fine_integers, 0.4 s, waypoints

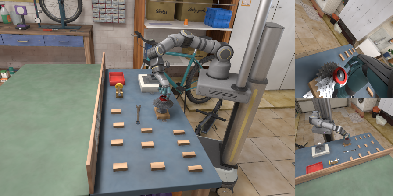R 328 447 908, 0 0 -100, -64 77 0, 32, tips 13 9 95, 13 71 97, 5 36 62. Base. Camera 181 1316 1377, 22 -85 -48, -96 -28 6
32806,44675,90835,10739,-29505,40,3181,1320,936,9522,1283,7128,9707,506,3626,6202,0,0,0

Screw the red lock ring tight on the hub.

32670,45110,89859,10752,-29501,22,3041,1293,815,9150,1299,6904,9138,506,3690,6291,-4,6,0
